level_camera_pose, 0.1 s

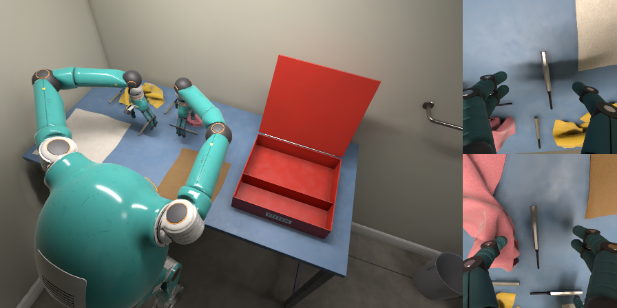R -134 998 915, 1 100 2, -35 2 -94, 99, tips 0 -59 145, 12 57 147, -12 57 147. L -333 982 918, 1 100 0, -86 1 51, 99, tips 0 59 146, 12 -57 147, -12 -56 147. Base. Camera 1053, 6 79 61, 100 -7 0
R467750479501600502465502406099t500500500i500500500m500500500 L417746479501600500414501551099t500500500i500500500m500500500 B500500500

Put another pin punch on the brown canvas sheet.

R466750479501600502465502406083t500506500i500488500m500488500 L417746480501600500413501550084t500494500i500510500m500511500
